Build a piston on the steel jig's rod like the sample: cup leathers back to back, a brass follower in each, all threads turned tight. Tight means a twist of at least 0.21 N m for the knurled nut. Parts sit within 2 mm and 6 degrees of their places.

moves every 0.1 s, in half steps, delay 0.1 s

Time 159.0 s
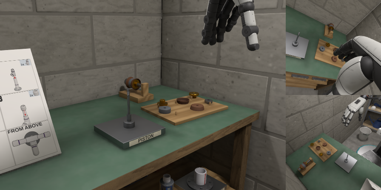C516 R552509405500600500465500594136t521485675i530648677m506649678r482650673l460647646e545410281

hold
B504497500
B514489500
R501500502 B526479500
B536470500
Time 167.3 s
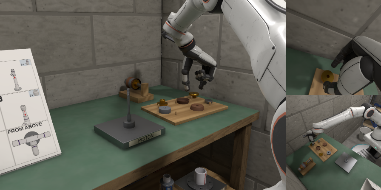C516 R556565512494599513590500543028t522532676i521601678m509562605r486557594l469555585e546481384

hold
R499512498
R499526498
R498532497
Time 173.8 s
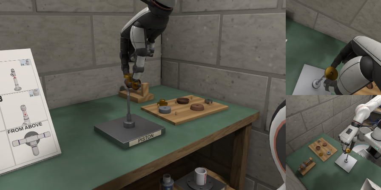C516 R492535431488599493453500588022t522538676i521596677m509564589r486560580l469559573e554440316

R496506498
R496506498
R496506498
R496506498
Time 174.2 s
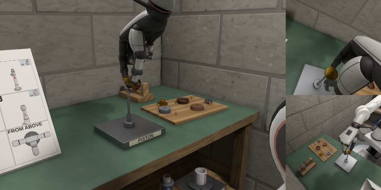C516 R491537431488599493453500588022t522538676i521596677m509564589r486560580l469559573e553440316

R496506498
R499506498
R499508498
R502508499
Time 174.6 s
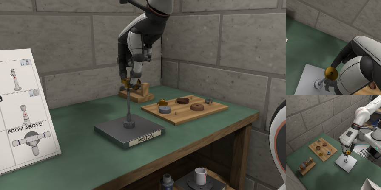C516 R490539431488599493453500588022t522538676i521596677m509564589r486560580l469559573e553440317

R502508499
R502508499
R502508499
R502506499
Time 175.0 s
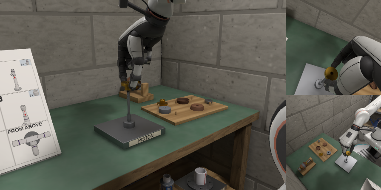C516 R490541431488599493453500588022t522538676i521596677m509564589r486560580l469559573e553440318

Rt500510498r499501499
hold
hold
R502524499
R502550499
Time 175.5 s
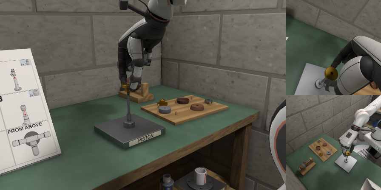C516 R490542431488599493453500588022t521537676i521596677m509564589r485561579l469559572e552440319

R500568500
R502564499
R502552499
R503540500t500508499i501492499
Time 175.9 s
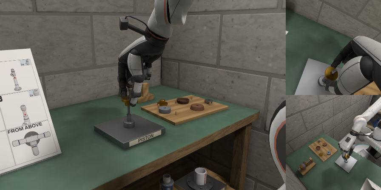C516 R490556431488599493452501588022t521537676i521596677m509564589r485561579l469559572e550441325

R503520500t500503500i500497500
R502508499t500500499i500501500
Rt500499500i500502500
Rt500498500i500502500
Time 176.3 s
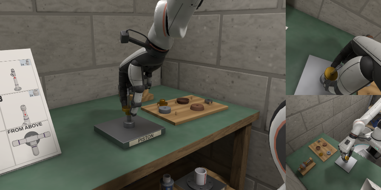C516 R490560431488599493453500588024t521536676i521597678m509564589r485561579l469559572e549441327

Rt500498500i500503500
Rt500494500i500506500m500499503r500499502l500499502
Rt500494500m500499508l500500504
Ri500504500m500499508r500497508l501497507
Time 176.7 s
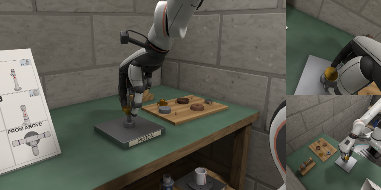C516 R490560431488599493453500588030t521531676i521602678m509564590r485560581l468559573e549441327

Rm500500509r500498506l502496506
R502478499t500499500i500501500m500499508l501498506
R502452499m500499507r500500503l501499504
R503424500m500500503r500500503
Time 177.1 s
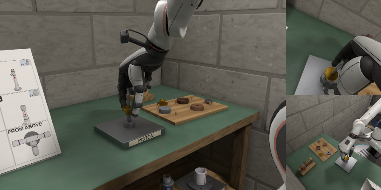C516 R490557431488599493453500588034t521528676i521605678m509562602r486558587l469556581e550441324

R506408501m500500502r500500503l501500502
R523408516r500500503l501500502
R550426536r500500503
R571454553497498500500
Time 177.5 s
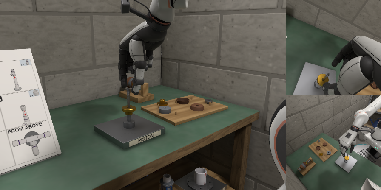C516 R494539433488599494453500588034t521528676i521605678m509562605r486558591l470555584e553440319

R584480561r500499502
R589498564500498500500
R590508566r500500501
R587514564
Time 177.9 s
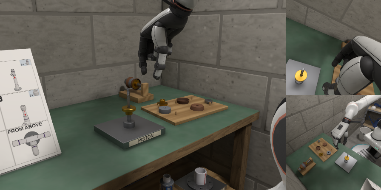C516 R512535446488599493451500587034t521528676i521605678m509562605r486557594l470555585e554441328

R587518564502498499500
R587522561
R588524563
R585528562
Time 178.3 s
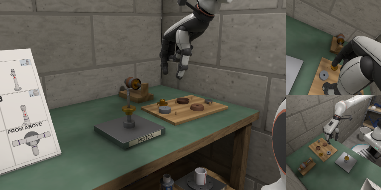C516 R530540461488599493450500587034t521528676i521605678m509562605r486557594l470555585e557446342

R583532559502500499500
R578542555
R570554551502500499500
R550566536
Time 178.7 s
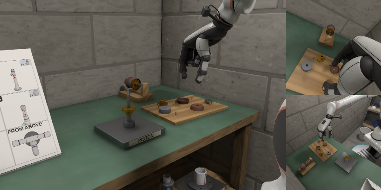C516 R548548474488599492450501586034t521528676i521605678m509562605r486557594l470555585e563453357

R524574517
R507566503
R499554496502500499500
R498532497
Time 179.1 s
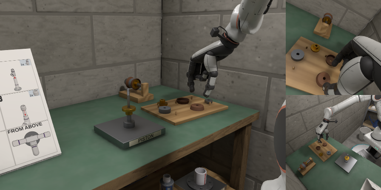C516 R553563477488599492450501586034t521528676i521605678m509562605r486557594l470555585e566458363

hold
R498500497
hold
R499498498
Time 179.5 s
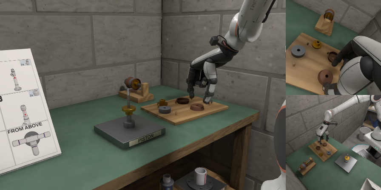C516 R553566477488599493450500586034t521528676i521605678m509562605r486557594l470555585e566458364

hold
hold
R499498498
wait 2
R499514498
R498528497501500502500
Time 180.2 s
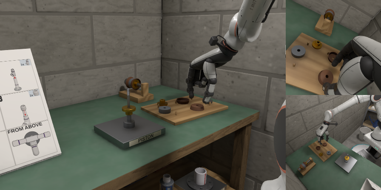C516 R553566477488599493450500586034t521528676i521605678m509562605r486557594l470555585e565459364

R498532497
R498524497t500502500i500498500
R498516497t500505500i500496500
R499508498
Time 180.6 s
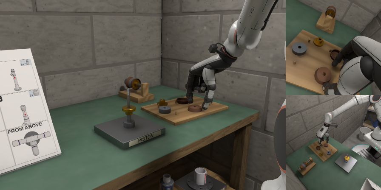C516 R552572477487599493450500586034t521528676i521605678m509562605r486557594l470555585e566460366

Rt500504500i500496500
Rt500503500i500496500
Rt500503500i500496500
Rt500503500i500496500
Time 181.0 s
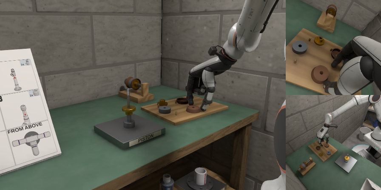C516 R552573477488599493450500586026t521534676i522599678m509562605r486557594l470555585e566460366

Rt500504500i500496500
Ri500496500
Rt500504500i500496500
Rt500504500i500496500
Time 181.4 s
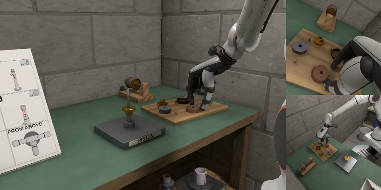C516 R552573477488599493450500586020t522538676i522595678m509562605r486557594l470555585e566460366

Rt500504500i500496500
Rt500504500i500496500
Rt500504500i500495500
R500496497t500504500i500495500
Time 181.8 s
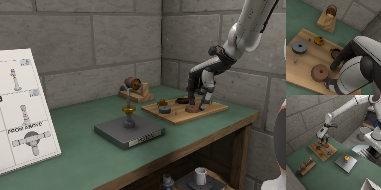C516 R552573477488599493450500586013t522542676i522591678m509562605r486557594l470555585e566460366

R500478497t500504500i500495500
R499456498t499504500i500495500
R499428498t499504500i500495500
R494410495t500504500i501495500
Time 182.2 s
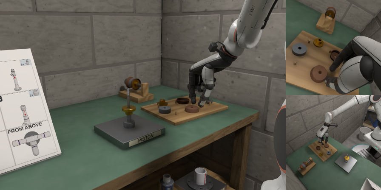C516 R552567477487599493450500586004t521548677i522584678m509562605r486557594l470555585e565458363

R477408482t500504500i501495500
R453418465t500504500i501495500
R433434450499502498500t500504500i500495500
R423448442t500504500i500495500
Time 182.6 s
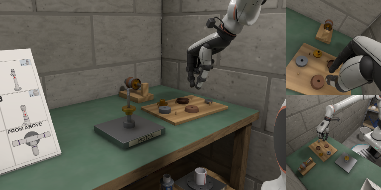C516 R545549472488599494450499587000t521552677i523578678m509562605r486557594l470555585e561450351

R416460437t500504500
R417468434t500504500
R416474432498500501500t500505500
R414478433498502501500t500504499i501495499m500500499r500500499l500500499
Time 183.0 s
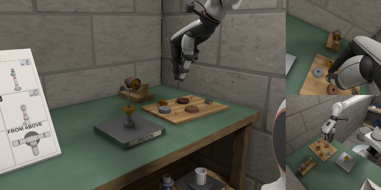C516 R527541459488599494451500587000t521556677i523575679m509562605r486557594l470555585e555443336

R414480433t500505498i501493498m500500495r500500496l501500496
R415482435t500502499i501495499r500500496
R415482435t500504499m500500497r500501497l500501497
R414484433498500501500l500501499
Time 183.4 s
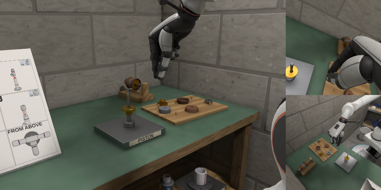C516 R509537445488599494452500588000t521556677i524573679m509562600r486557590l470555581e553441324

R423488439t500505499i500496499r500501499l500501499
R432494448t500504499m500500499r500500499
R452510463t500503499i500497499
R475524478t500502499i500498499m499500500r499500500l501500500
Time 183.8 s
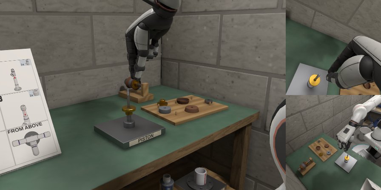C516 R494535434489599494452500588000t521557677i523574679m509562600r486558589l470557580e553440317

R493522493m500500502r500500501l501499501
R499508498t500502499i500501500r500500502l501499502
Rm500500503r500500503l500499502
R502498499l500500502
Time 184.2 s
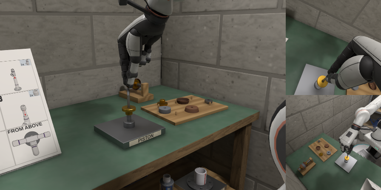C516 R490539431488599493452500588000t521554677i524571678m509562601r486557590l470556582e553440318

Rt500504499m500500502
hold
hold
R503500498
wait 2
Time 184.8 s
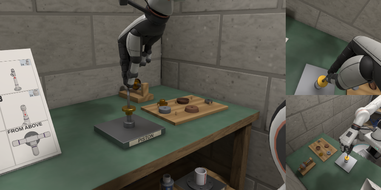C516 R490539431488599493452500588000t521554677i524571678m509562603r486558592l470556583e553440317

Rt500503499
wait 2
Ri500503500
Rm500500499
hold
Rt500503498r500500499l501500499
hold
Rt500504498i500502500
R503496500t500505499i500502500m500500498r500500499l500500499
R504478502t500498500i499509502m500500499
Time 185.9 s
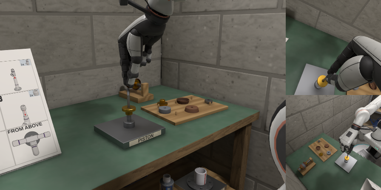C516 R491539431488599493452500588000t521553676i524571678m509562602r486557591l470556582e553440317

R508460504t500484500i498522503m500500502r500500501l500500501
R532464521t500475500i497532502m500500504r500500503l500500503
R560484541t500476500i498528500
R577502554500500500500i498521499l501500502
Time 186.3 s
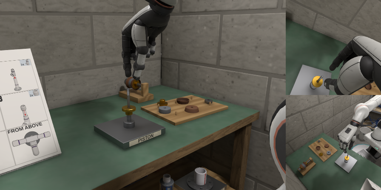C516 R497533435488599493452500588028t521531677i522599680m509562605r486557593l469556584e553440318

R582512557t500495500i499508499
R580516558t500499500i500502499
R579518557t500501500i500499499
R581518556502498499500
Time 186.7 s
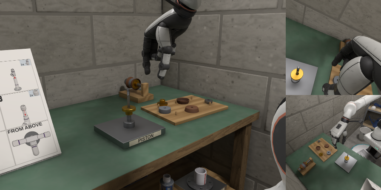C516 R514536448488599493452500588037t521526676i521607679m509562605r486557594l470556585e554441328

R581520556i500499499
R578524555i500499500
R578528555i500499500
R577532554
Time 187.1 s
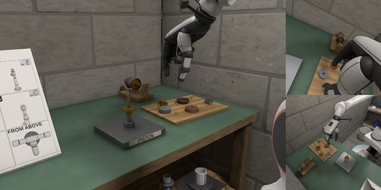C516 R531542461488599493451500587036t521527676i521606678m509562605r486557594l470556585e557445341

R573536551502498499500t500501500
R567548546
R554560538i500499499
R532566521
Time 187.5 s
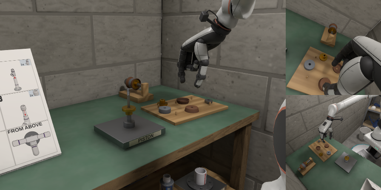C516 R545552471488599492450500586035t521528676i521606678m509562605r486557594l470556585e562451354

R512566506i500499500
R502558499
R498546497
R498524497
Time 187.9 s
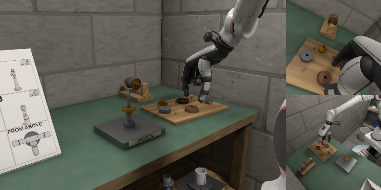C516 R547565472488599493450500587035t521528676i522605678m509562605r486557594l470556585e563455359

hold
hold
R500498497
R500500497
R499512498501500502500
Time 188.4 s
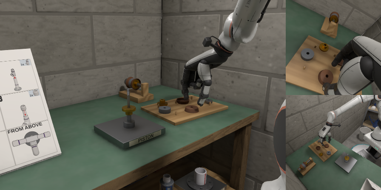C516 R547566472488599493450500587035t521528676i522605678m509562605r486557594l470556585e563455359

R499526498500500503500
R499534498
R499526498t500502500i500498500
R498516497t500505500i500495500
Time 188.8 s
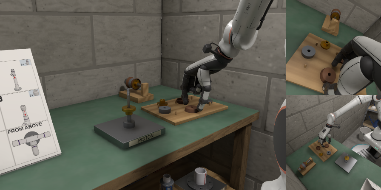C516 R547572472487599493450500587034t521528676i522605678m509562605r486557594l470556585e563457362

R499506498i500495500
Rt500504500i500495500
Rt500504500i499495500
Rt500504500i499495500
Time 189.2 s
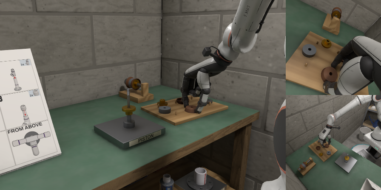C516 R546573472487599493450500587027t521532677i522599678m509562605r486557594l470556585e563457362

Rt501500500i500499500
Rt500503499i501495499m500500499r500500499l500500499
Rt500507499i501492498m500499495r500500496l500500496
R500498497l501500496
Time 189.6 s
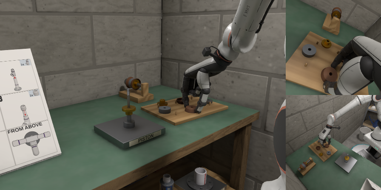C516 R546573472487599493450500587026t521533676i522597678m509562604r486557592l470556584e563457362

Rt500508499m500500495r500500496l501501496
Rt501508499i501493499m500500495r500500496l501501496
Rr500500496
R499494498m500500496r500501496l500501497
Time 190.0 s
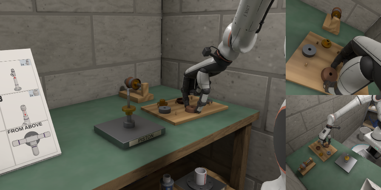C516 R546573472487599493450500587024t521534677i522597678m509561597r486557587l470557578e563457362

R499478498m500500496r500501496l500501497
R500458497
R500432497t500507498m500500496r499501496l500501497
R498416497
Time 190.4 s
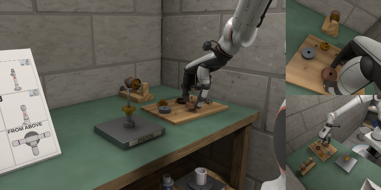C516 R546565472487599493450499587024t521534677i522597678m509562593r486558583l470558575e563454359

R481412487m500501497r499501497l500501497
R462416470t500507499m500502498r500502498l500501498
R442430455499500498500
R430444446
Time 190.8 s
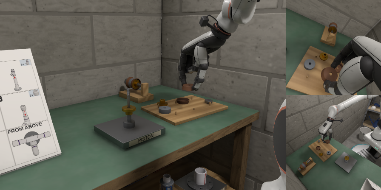C516 R539548466488599494451499587025t521534676i522597678m509563589r486560579l469559572e559448348

R424460444
R420466442498502501500
R420474439
R419476437
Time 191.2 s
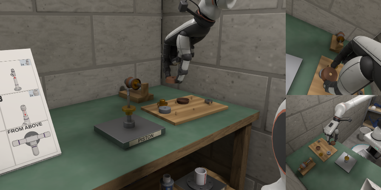C516 R522541454488599494452500588025t521534676i522597678m509564589r486560579l469559572e555443334

R417478438500500500500
R419482440
R420484439
R421484440498500501500
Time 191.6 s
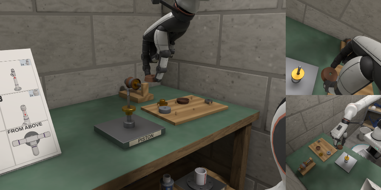C516 R504537441488599494452500588025t521534676i522597678m509564589r486560579l469559572e553440322

R430488446
R441496454
R461510469
R478524483498500501500
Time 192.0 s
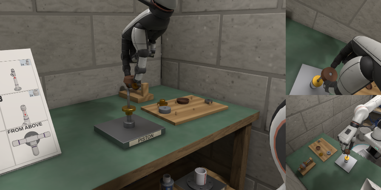C516 R492536431489599494452500588025t521534676i522597678m509564589r486560579l469559572e553440317

R494522495
hold
hold
R502498499
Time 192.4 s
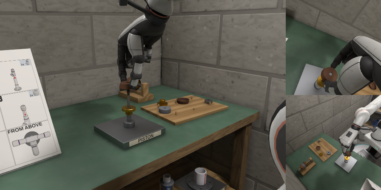C516 R491539431488599493452500588025t521534676i522597678m509564589r486560579l469559572e553440318

hold
R502502499
R502506499
R503508500
R501506502
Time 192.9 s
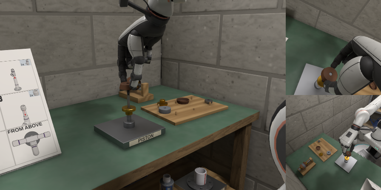C516 R491540431488599493452500588025t521534676i522597678m509564589r486560579l469559572e553440318

R500506500
R502506499
R502508499
R503508500
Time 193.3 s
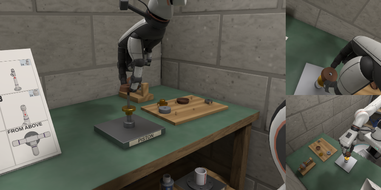C516 R491542431488599493452500588025t521534676i522597678m509564589r486560579l469559572e552440319

R502508499
R502508499
R502508499
R502508499
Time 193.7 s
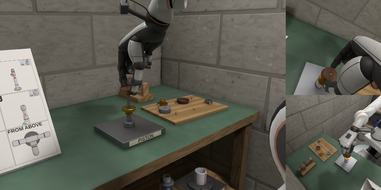C516 R491544431488599493452500588025t521534676i522597678m509564589r486560579l469559572e552440320

hold
R500502500
hold
hold
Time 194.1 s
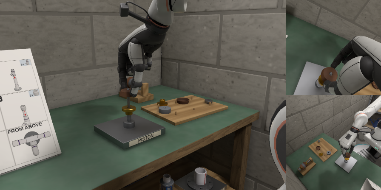C516 R490545431488599493452500588025t521534676i522597678m509564589r486560579l469559572e552440320

R502516499
R502536499
R502548499
R502546499
